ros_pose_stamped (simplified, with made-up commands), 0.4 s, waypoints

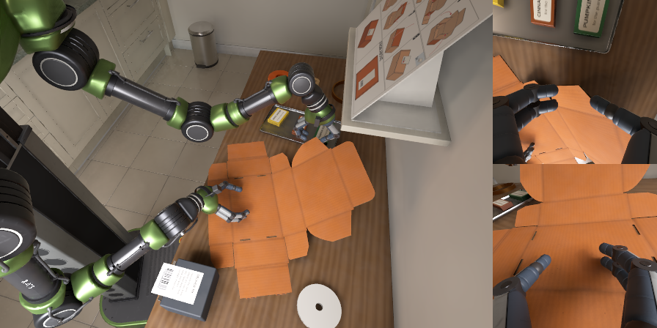R 480 -14 27, 87 12 -49, 11 -99 -5, 73, tips 0 -45 146, 12 44 146, -12 46 147. L 745 143 113, 0 0 -100, 89 -45 0, 41, tips 0 29 129, 12 -30 130, -12 -30 130. Base. Camera 489 -457 812, 2 60 -80, 99 -9 -4
right_pose: {position: {x: 0.4803, y: -0.0141, z: 0.0273}, orientation: {x: -0.861, y: -0.034, z: -0.505, w: 0.048}}
right_gripper: {position: 0.0733}
right_thumb: {thumb_x: 0.0000, thumb_y: -0.0453, thumb_z: 0.1456}
right_index: {index_x: 0.0115, index_y: 0.0438, index_z: 0.1463}
right_middle: {middle_x: -0.0115, middle_y: 0.0464, middle_z: 0.1466}
left_pose: {position: {x: 0.7450, y: 0.1428, z: 0.1130}, orientation: {x: -0.853, y: -0.523, z: 0.000, w: 0.000}}
left_gripper: {position: 0.0415}
left_thumb: {thumb_x: 0.0000, thumb_y: 0.0288, thumb_z: 0.1289}
left_index: {index_x: 0.0115, index_y: -0.0298, index_z: 0.1303}
left_middle: {middle_x: -0.0115, middle_y: -0.0297, middle_z: 0.1303}
base: {forward: 0.0000, left: 0.0000, turn_left: 0.000}

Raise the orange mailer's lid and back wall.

right_pose: {position: {x: 0.4810, y: -0.0137, z: 0.0208}, orientation: {x: -0.864, y: -0.035, z: -0.499, w: 0.059}}
right_gripper: {position: 0.0746}
right_thumb: {thumb_x: 0.0000, thumb_y: -0.0450, thumb_z: 0.1456}
right_index: {index_x: 0.0115, index_y: 0.0443, index_z: 0.1465}
right_middle: {middle_x: -0.0115, middle_y: 0.0464, middle_z: 0.1476}
left_pose: {position: {x: 0.7320, y: 0.1428, z: 0.1283}, orientation: {x: -0.857, y: -0.515, z: 0.000, w: -0.007}}
left_gripper: {position: 0.0429}
left_thumb: {thumb_x: 0.0000, thumb_y: 0.0300, thumb_z: 0.1293}
left_index: {index_x: 0.0115, index_y: -0.0300, index_z: 0.1304}
left_middle: {middle_x: -0.0115, middle_y: -0.0300, middle_z: 0.1304}
base: {forward: -0.0005, left: 0.0001, turn_left: 0.000}
